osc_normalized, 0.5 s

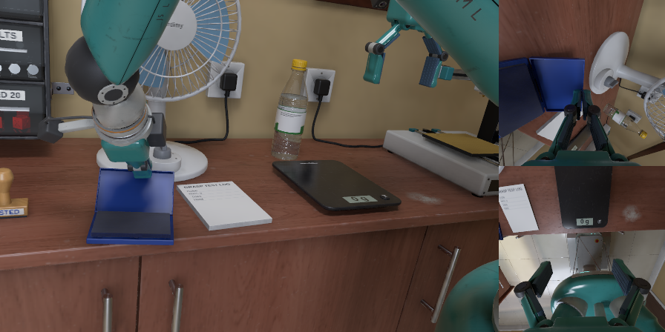R 433 72 228, 0 0 -100, 0 -100 0, 96. L 537 428 64, 63 -31 -71, 71 -15 69, 2. Camera -82 551 309, 85 -41 -34, -39 -91 13

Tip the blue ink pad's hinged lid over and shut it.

[0.000, 0.000, 0.000, 0.000, 0.000, 0.000, -1.00, -0.026, 0.009, 0.021, -0.024, -0.121, 0.004, 0.25]
